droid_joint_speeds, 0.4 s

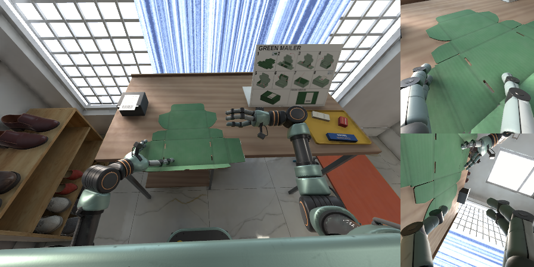R joints 19 22 91 99 -85 -90, 536 -137 899, 15 97 -18, -32 22 92, 71, tips 0 -45 146, 12 44 147, -12 44 147. L joints -19 15 135 34 -62 66, 455 169 800, 70 -43 -58, -55 -83 -5, 126, tips 0 75 146, 12 -74 147, -12 -74 146. Torso joints 586. Base. Head -2 52. Camera 127 -3 1340, 61 -2 -79, -3 -100 0

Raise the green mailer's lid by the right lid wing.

[0.67, -0.26, -1.28, -0.26, -0.31, -1.09, 0.43, 0.000, 0.000, 0.000, 0.000, 0.000, 0.000, 0.000, 0.000, 0.000, -0.07, -0.01, -0.02, 0.00, 0.13, -0.08, 0.00, 0.000, 0.000, 0.000, 0.000, 0.000, 0.000, 0.000, 0.000, 0.000, -0.001, 0.000, 0.000, 0.000, 0.00, 0.00]
